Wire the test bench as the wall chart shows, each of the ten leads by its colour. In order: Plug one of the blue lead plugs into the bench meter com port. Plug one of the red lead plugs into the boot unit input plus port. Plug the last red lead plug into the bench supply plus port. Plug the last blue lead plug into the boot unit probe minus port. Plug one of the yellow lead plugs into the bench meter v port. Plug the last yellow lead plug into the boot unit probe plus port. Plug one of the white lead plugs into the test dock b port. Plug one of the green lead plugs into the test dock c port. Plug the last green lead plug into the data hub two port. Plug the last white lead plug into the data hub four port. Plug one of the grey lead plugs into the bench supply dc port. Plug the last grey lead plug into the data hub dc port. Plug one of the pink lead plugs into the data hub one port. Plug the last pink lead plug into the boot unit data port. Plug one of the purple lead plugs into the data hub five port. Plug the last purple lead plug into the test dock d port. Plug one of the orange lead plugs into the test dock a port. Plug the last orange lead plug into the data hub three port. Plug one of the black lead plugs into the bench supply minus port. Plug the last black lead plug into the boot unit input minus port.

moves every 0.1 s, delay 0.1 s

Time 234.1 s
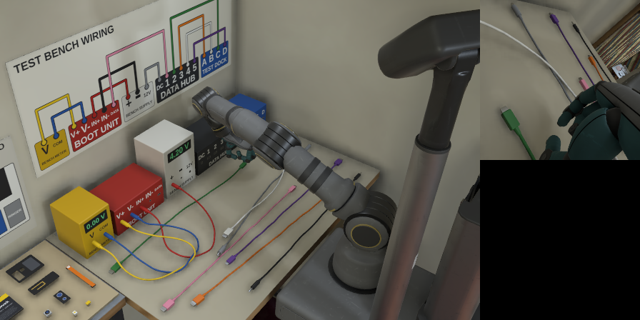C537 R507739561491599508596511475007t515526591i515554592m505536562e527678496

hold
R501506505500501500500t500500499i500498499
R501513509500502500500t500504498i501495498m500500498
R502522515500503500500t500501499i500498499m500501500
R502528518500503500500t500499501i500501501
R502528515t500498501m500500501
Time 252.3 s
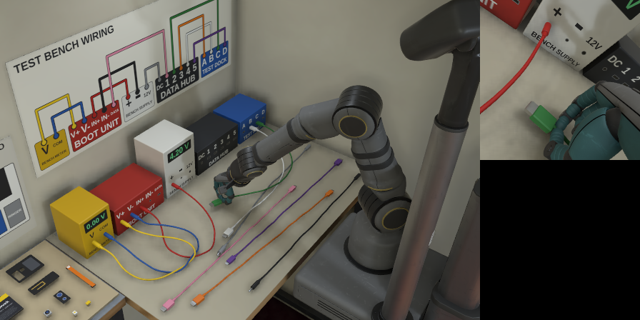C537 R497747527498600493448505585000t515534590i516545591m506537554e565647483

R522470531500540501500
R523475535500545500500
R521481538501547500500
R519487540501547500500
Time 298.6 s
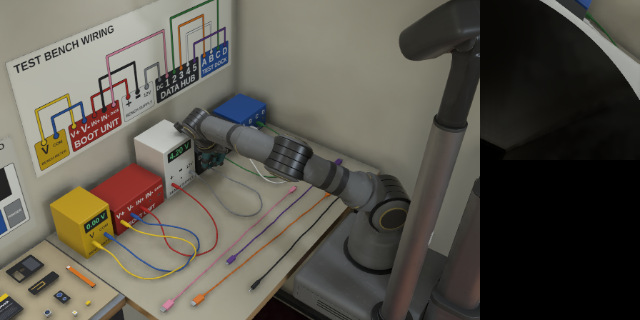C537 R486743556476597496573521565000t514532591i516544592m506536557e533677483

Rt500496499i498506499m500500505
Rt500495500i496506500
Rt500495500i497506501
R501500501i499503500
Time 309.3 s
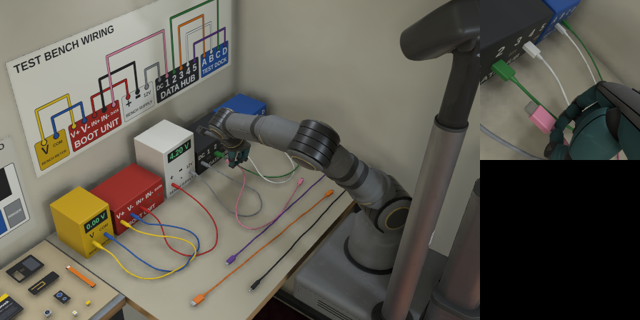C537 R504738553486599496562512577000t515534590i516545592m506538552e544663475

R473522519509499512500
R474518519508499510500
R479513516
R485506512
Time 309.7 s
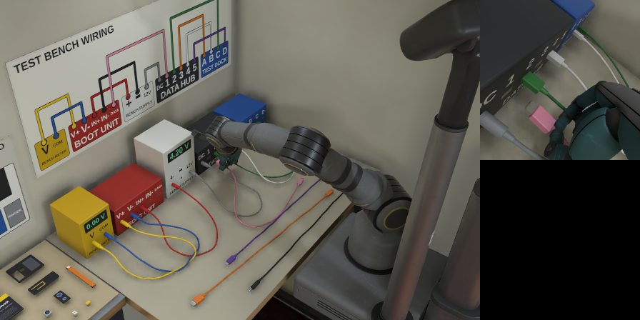C537 R496744559475597504560512579000t514534591i516545592m506538552e539668477

R490502509
R493500506
R494500505
R495499504
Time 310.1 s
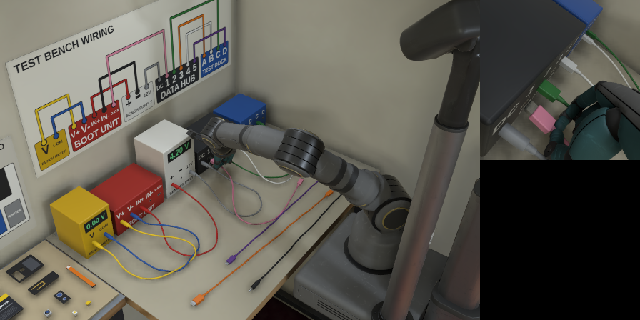C537 R493745561474596505560512579000t514534591i516545592m506538552e538670478

R496498504
R496496505
R496494505
hold
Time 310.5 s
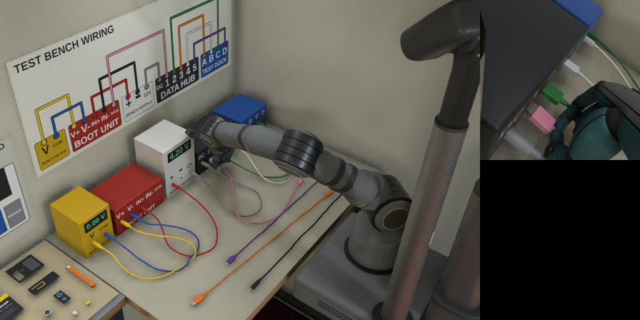C537 R492745561474596505560512579000t514534591i516545592m506538552e537670479

R497495505500500501500
R497497504
hold
hold
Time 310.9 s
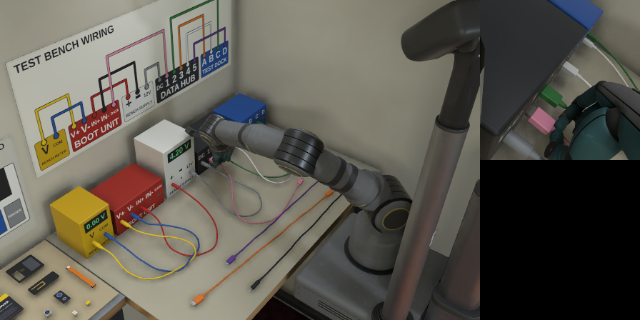C537 R492744561474596505560513579000t514534591i516545592m506538552e537670480

R496497505
R495496506
hold
hold
hold
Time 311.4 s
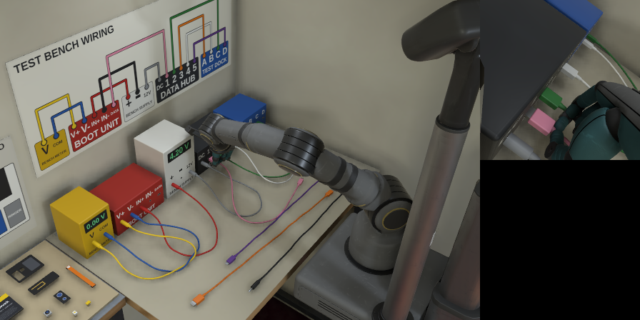C537 R492743562473596505560513579000t514534591i516545592m506538552e537670480

hold
R494499502500503501500
R492499502500507500500
R490499503
R490499504
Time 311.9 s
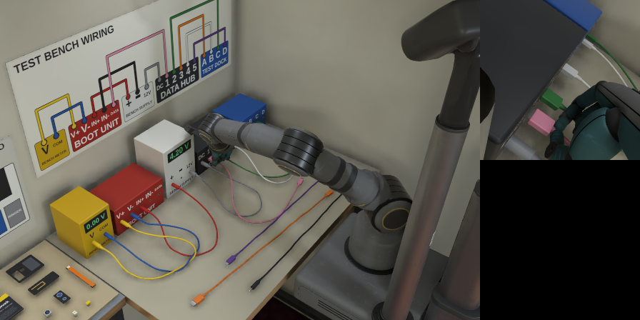C537 R492743562474596505562513577000t514534591i516545592m506538552e537671480

R492499505500502501500
R491499505
Rt506524481i506478481
R492500504
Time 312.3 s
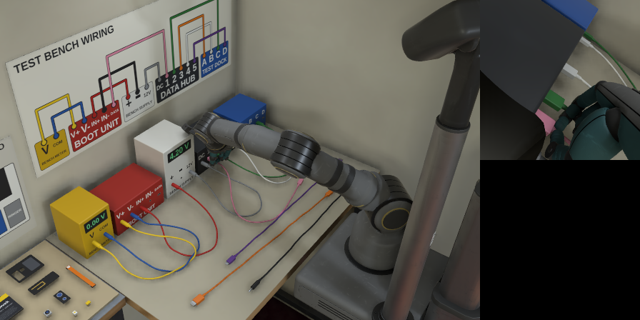C537 R490743562474596506566513574000t513534591i516545592m506538552e535673481

R496500502501497500500
R499500501501495500500
R501500500501493500500
R503501499500493500500
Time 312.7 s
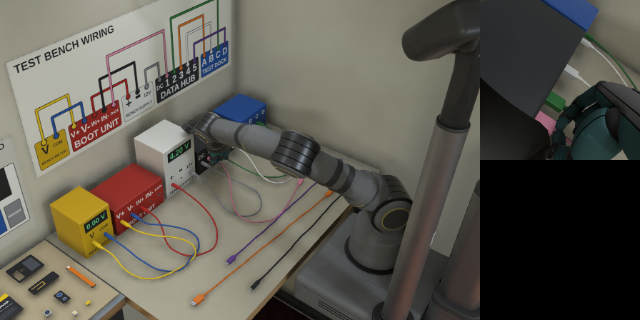C537 R490743563474596506564512576000t512534591i516546592m506538552e536672481

R503501499
hold
hold
hold
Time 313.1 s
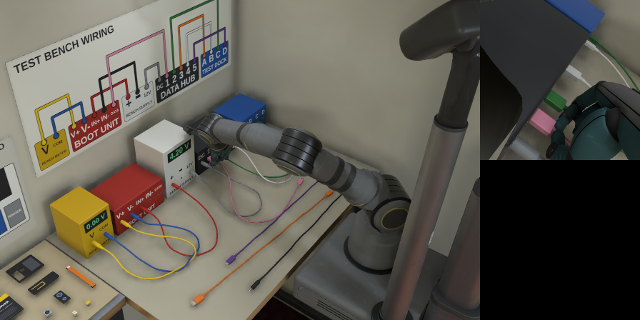C537 R491743563473596505560512579000t513534591i516545592m506538552e537671480

hold
Rt506521483i505479483m500500501
Rt504512491i503489491m500499504
Rt502499498i500501498m500498507
Rt502494500i500506499m499499507
Rt502493500i499506500m499500503
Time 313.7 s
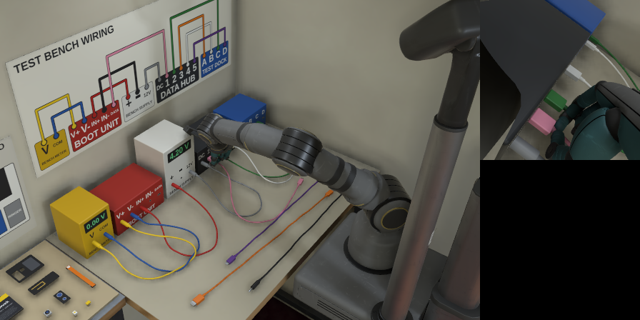C537 R491743563473596505560512579000t513534590i516546592m506536556e537671480

Ri499506501m500500502
Rt500497500i499505501m500500502
Rt499500500
R502499501
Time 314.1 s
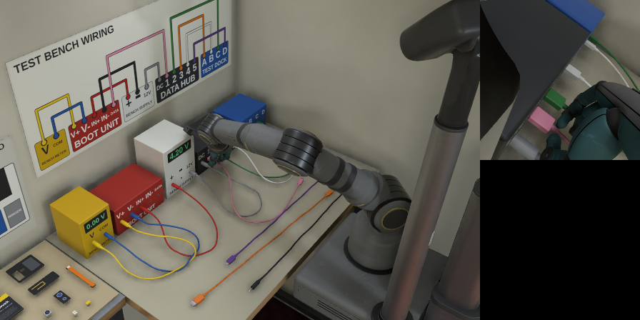C537 R491743562473596505560512579003t515527590i515551591m505536561e537670480

R502496501t500501500m500501501
R505489499500501500500
R509479497500502500500
R522471497499509499500i500499500
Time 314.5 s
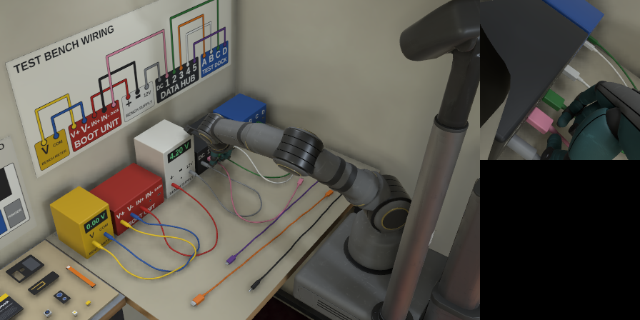C537 R491742562473596505560512579004t515528590i515553591m505536562e537670480

R541468498498520497500i500498500
R559470500497531496500
R572475501497540495500
R579482502496544494500i500499500
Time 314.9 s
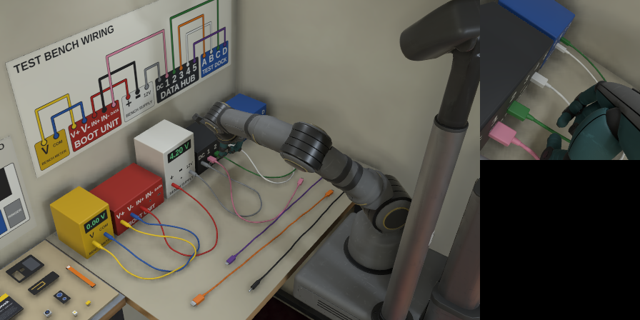C537 R501734561476597508572512569004t515528590i515552592m505537562e541665478

R582489503495547494500
R583497503494547495500
R583504503494548496500
R583511504493548496500
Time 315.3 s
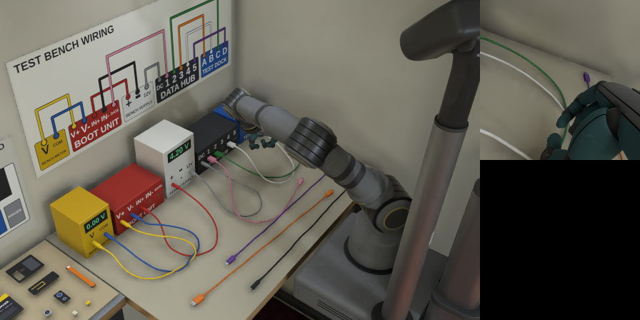C537 R528729563487598512597510523003t515528590i515551592m505537562e543663480

R584518504493548497500
R579523504493544498500
R569524503494539499500
R552520502495529499500
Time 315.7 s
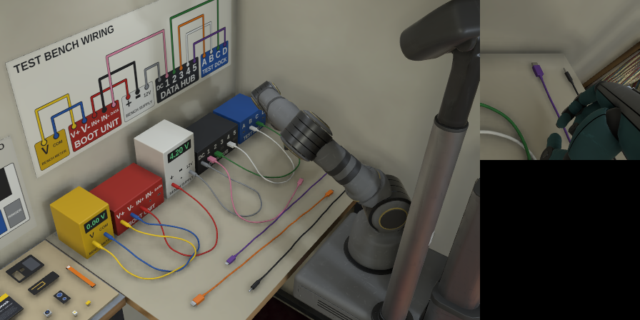C537 R553735564495599510596507474003t515528590i515551592m505537562e541666491

R532513501497518499500
hold
hold
R501501500500501500500
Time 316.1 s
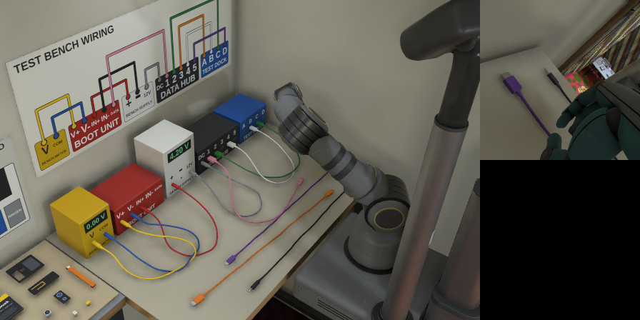C537 R564739564498600507589505455003t515528590i515551592m505537562e541667496

hold
hold
B500504500
B500517501
B501533501
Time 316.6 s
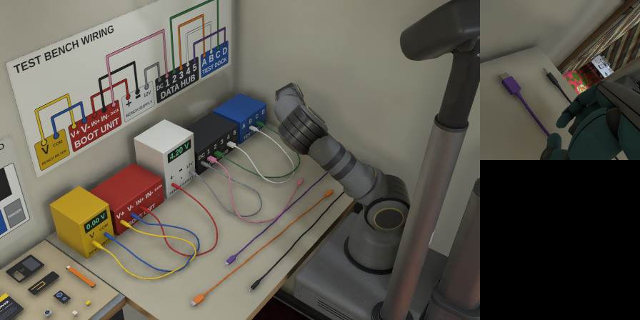C537 R564739564498600507589505454003t515528590i515551592m505537562e539667494

B501546502
B501550502
B501545502
B501532501
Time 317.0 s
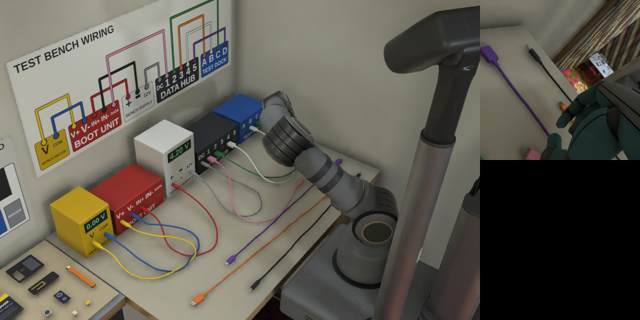C537 R553739551498600507589505454003t515528590i515551592m505537562e530667483

hold
hold
hold
hold
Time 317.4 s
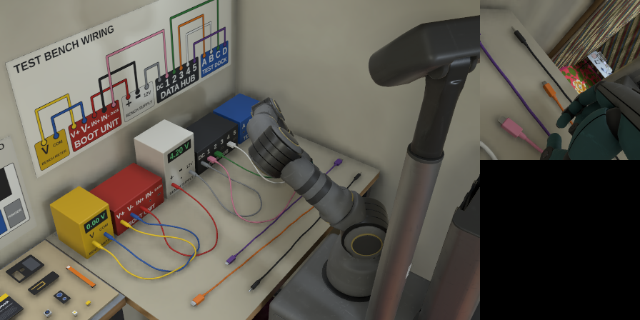C537 R548739545498600507589505455003t515528590i515551592m505537562e525667477

R499499499
hold
hold
R501506503500499500500t500498500i500501500
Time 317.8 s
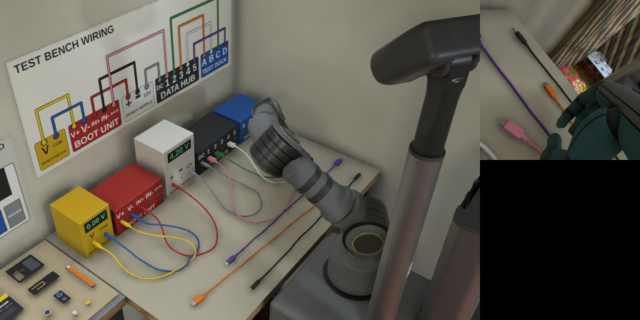C537 R548739545498600507589505455003t515528590i515551592m505537562e525667476

R501514505500498500500
R502524508500497500500i500501500
R503529510500497500500
R503529508
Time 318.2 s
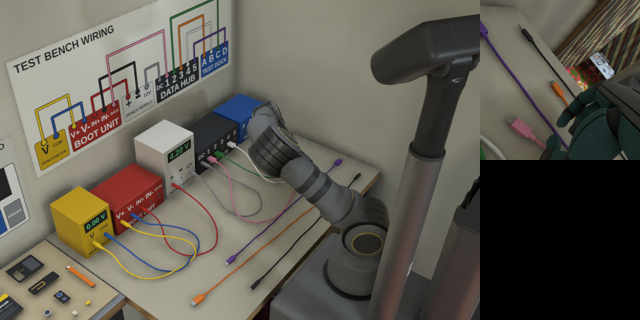C537 R549745547498600507590505457006t515526590i515552592m505537562e524670479

R502525506
R501519503
R500514501
R500509501
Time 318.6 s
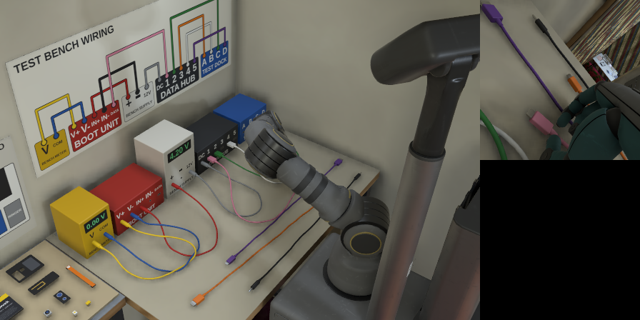C537 R549752548497600507590505458006t515526590i515552592m505537562e523673481

hold
hold
hold
Rt500503500i500499501
Rt500505500i500496501
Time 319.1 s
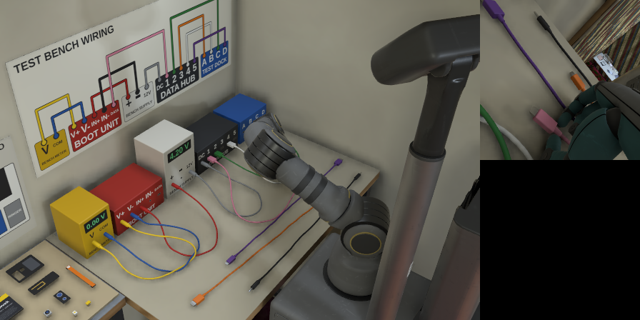C537 R549752548498600507590505457005t515526590i515552591m505537562e522673482

Rt500505500
Ri500496501
Rt500503500i500496501
Ri500496501
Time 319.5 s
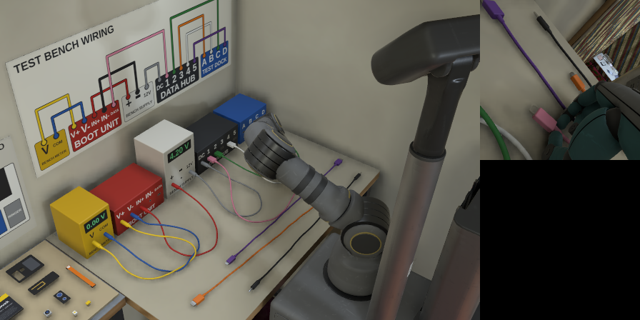C537 R549752548498600507590505457000t515531590i515548591m505537562e522673482

Rt500503500i500501501
Rt501507495i501493496m500500499
Rt503516489i504484490m500500497
Rt504522483i505479484
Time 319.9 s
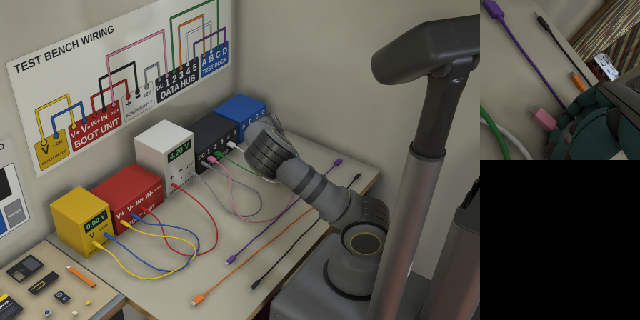C537 R549752548498600507590505457000t515534589i516546590m505537561e522673482

Rt504520485i505480485m500500497
Ri504481486m500500497
Ri505481485
Rt504521485i505480485m500500497
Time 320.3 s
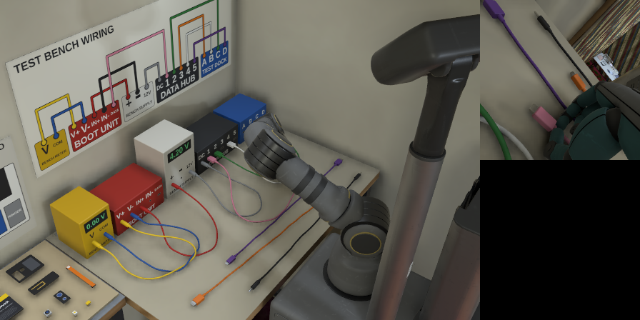C537 R549752548498600507590505457000t515534589i516546590m505537557e522673482

R500501500
R500496500
R499489499500499500500t504521484m500500498
R496476496500497500500
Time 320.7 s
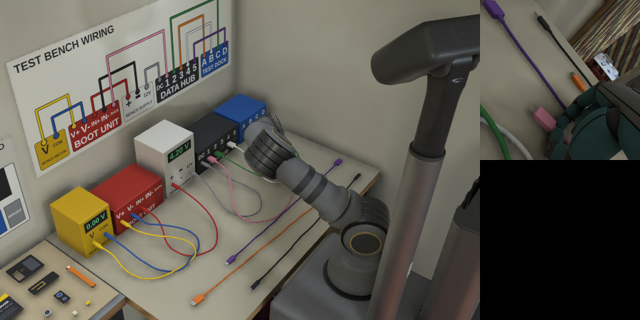C537 R549752548497600507590505458000t515534590i516545591m505537555e523673481

R492463491500493500500
R485449481500487500500t504522483i505479483m500501498
R477439471500481499500
R468434463500476499500
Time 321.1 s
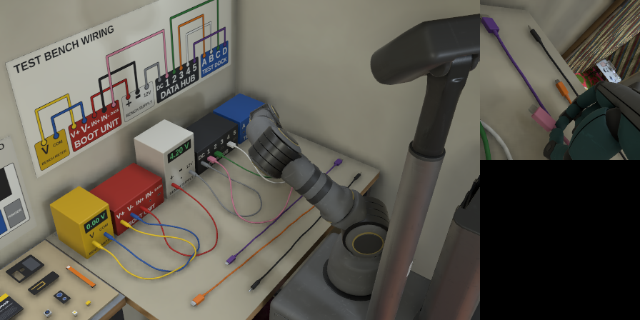C537 R545738544497600507595506468000t515534590i516545591m506538553e526665472

R461435459500472499500
R453441458499468499500
R446450457499466498500
R437463458499464498500
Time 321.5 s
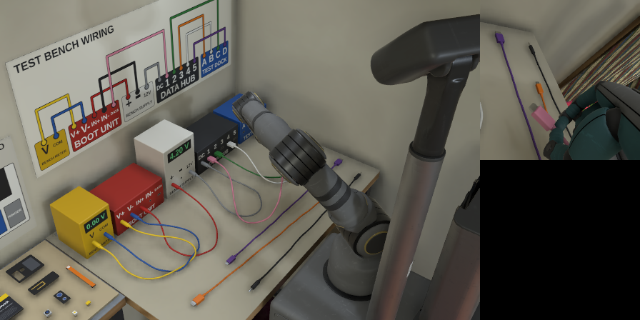C537 R532720531495600506600505499000t515534590i516545591m506538552e537656454

R429476460500462498500
R424493464500462499500
R421508469500463499500
R421523474500465500500
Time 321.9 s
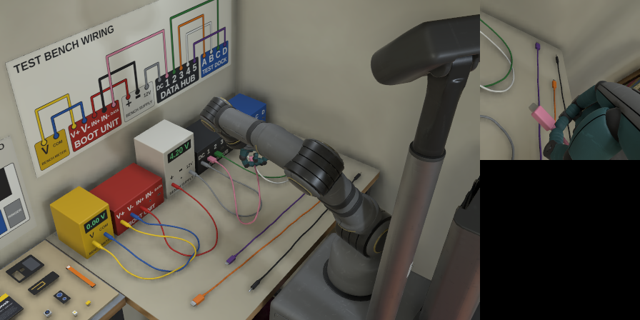C537 R510715519495600505593503537000t515534590i516545591m506538552e540656446

R422535479500467500500
R425545483500470500500
R429550487500472501500
R438549491500477501500
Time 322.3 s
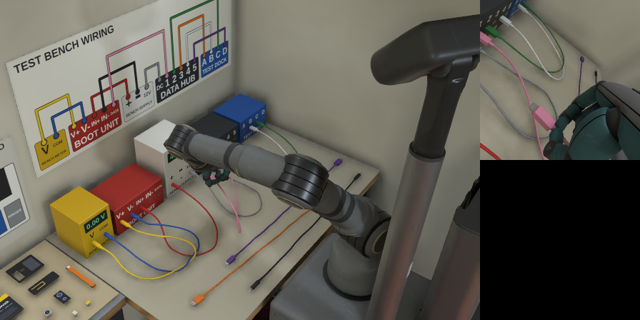C537 R487726513495600504576501566000t515534590i516545591m506538552e532663444

R450543494500481501500
R467529497500488501500
R482517499
hold
